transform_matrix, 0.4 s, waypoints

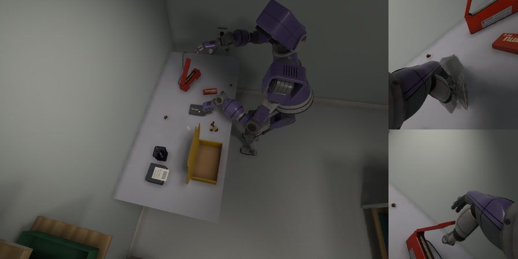R 571 -158 1054, 54 20 -82, 77 28 57, 72, tips 15 3 124, 24 90 126, 6 90 125, -10 40 66. L 463 125 765, 0 0 -100, -100 -8 0, 0, tips 15 -37 124, 23 -49 125, 7 -49 125, -10 -41 57. Base. Camera 275 896 1972, 18 -43 -89, -96 -25 -8
right matrix: -0.347 0.768 0.538 0.571 0.938 0.284 0.199 -0.158 0.000 0.574 -0.819 1.054; gripper: 0.072; thumb: 0.015 0.003 0.124; index: 0.024 0.090 0.126; middle: 0.006 0.090 0.125; ring: -0.010 0.040 0.066
left matrix: 0.083 -0.997 0.001 0.463 -0.997 -0.083 0.002 0.125 -0.002 -0.001 -1.000 0.765; gripper: 0.000; thumb: 0.015 -0.037 0.124; index: 0.023 -0.049 0.125; middle: 0.007 -0.049 0.125; ring: -0.010 -0.041 0.057
base: 0.000 0.000 0.000

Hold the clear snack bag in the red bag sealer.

right matrix: -0.347 0.768 0.538 0.587 0.938 0.284 0.199 -0.150 0.000 0.573 -0.819 1.059
left matrix: 0.083 -0.997 0.001 0.463 -0.997 -0.083 0.002 0.125 -0.002 -0.001 -1.000 0.782; thumb: 0.017 -0.051 0.119; index: 0.021 -0.042 0.123; middle: 0.005 -0.044 0.122; ring: -0.010 -0.042 0.056
